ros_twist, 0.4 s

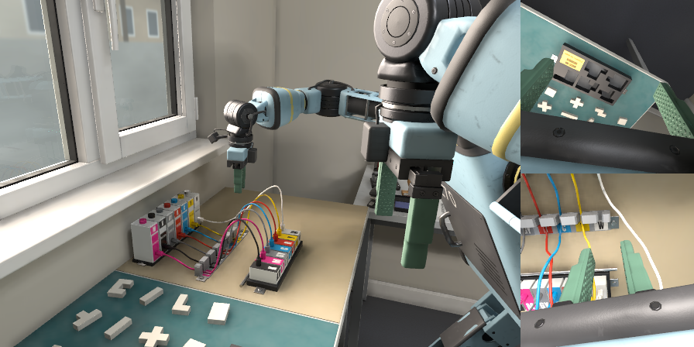R 586 -281 150, 2 -2 -100, -11 -99 2, 30. L 330 350 340, 1 0 -100, 0 100 0, 110. Base. Camera 453 741 526, 7 -95 -31, -100 -8 1

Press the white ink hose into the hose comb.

right_twist: {linear: {x: -0.040, y: -0.074, z: -0.085}, angular: {x: 0.01, y: 0.08, z: 1.01}}
right_gripper: {position: 0.030}
left_twist: {linear: {x: 0.000, y: 0.000, z: 0.000}, angular: {x: 0.00, y: 0.00, z: 0.00}}
left_gripper: {position: 0.110}
cmd_vel: {linear: {x: 0.000, y: 0.000}, angular: {z: 0.000}}
